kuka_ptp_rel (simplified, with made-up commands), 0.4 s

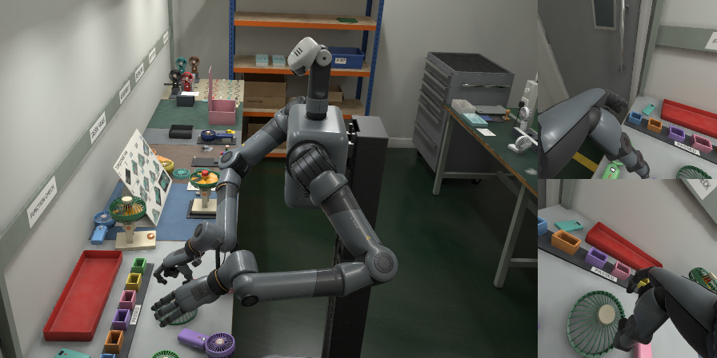R joints 54 3 -92 81 18 -87 112, 456 161 98, 0 0 -100, 98 -19 0, 29, tips 17 15 108, 27 78 109, 6 44 75, -13 40 67. L joints -42 30 31 122 -119 43 -145, 395 404 233, 45 -46 -76, -71 -70 1, 96, tips 17 13 122, 29 -106 123, 6 -107 125, -18 -107 121. Torso joints 779. Base. Camera 143 1462 1128, 2 -90 -44, -100 -5 4

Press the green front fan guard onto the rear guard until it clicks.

R: PTP_REL {A1 -0.97, A2 -1.97, A3 -1.25, A4 -3.97, A5 -0.68, A6 2.21, A7 0.51}
R: GRIP(29.7)
